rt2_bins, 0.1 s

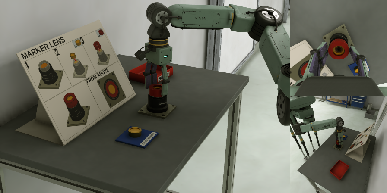R 700 0 89, 0 0 -100, -93 37 0, 65. Camera -95 1256 727, 51 -76 -41, -83 -56 0

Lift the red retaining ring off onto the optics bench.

0 128 128 128 128 127 86 116
